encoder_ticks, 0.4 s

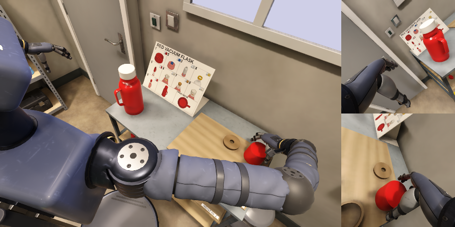R joints 87 87 -122 58 153 -48 -83, 412 -667 89, 0 0 -100, 92 40 0, 96, tips 15 -12 123, 24 106 124, 6 106 125, -10 40 66, -21 39 59. L joints 22 60 3 106 83 -73 -18, 529 361 291, 21 -15 -97, -79 55 -26, 96, tips 15 12 123, 21 -106 124, 4 -106 125, -13 -107 122, -28 -104 102. Torso joints 791. Camera -62 -322 817, 62 12 -78, 23 -97 3
3040,3037,662,2711,3788,1503,1100,96,15,-12,123,24,106,124,6,106,125,-10,40,66,-21,39,59,2298,2725,2084,3258,2994,1221,1846,96,15,12,123,21,-106,124,4,-106,125,-13,-107,122,-28,-104,102,791

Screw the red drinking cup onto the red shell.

3041,3038,662,2712,3786,1504,1102,91,15,-2,125,24,97,126,6,101,125,-10,40,66,-21,39,60,2297,2725,2084,3258,2994,1221,1846,96,15,12,123,21,-106,124,4,-106,125,-13,-107,122,-28,-104,102,791
